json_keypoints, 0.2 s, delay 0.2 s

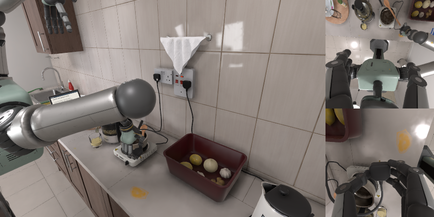R 446 -243 174, 20 -1 -98, -97 -12 -20, 42, tips 0 -29 144, 23 27 146, 0 31 146, -23 19 146. L 336 6 733, 0 0 -100, 0 -100 0, 126, tips 0 76 145, 23 -74 147, 0 -74 147, -23 -74 147. Camera 52 -816 698, 66 63 -41, 68 -73 -5
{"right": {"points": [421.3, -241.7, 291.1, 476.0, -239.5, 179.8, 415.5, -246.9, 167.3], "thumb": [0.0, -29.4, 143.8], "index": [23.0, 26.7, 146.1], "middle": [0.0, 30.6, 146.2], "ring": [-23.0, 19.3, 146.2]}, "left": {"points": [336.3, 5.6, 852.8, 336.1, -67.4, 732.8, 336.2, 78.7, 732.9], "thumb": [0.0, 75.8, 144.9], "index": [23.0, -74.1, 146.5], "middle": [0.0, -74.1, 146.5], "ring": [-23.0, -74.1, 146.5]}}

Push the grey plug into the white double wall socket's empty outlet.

{"right": {"points": [448.2, -240.0, 339.5, 512.1, -230.2, 235.6, 470.9, -247.4, 219.5], "thumb": [0.0, 8.4, 125.7], "index": [23.0, 4.0, 139.1], "middle": [0.0, 6.6, 139.3], "ring": [-23.0, -3.4, 137.2]}, "left": {"points": [336.8, 6.0, 852.6, 336.7, -67.0, 732.6, 336.8, 79.1, 732.7]}}
